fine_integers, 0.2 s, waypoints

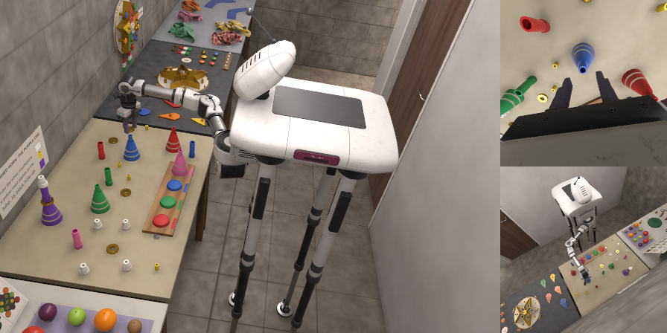R 748 -344 168, 0 0 -100, -32 -95 0, 45. Base. Camera 148 1165 1301, 1 -77 -63, -99 -12 12
74794,-34372,16811,-30988,5088,42,4543,0,0,0

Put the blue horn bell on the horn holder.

75215,-34522,15611,-31037,5077,-58,4543,-2,-9,-2
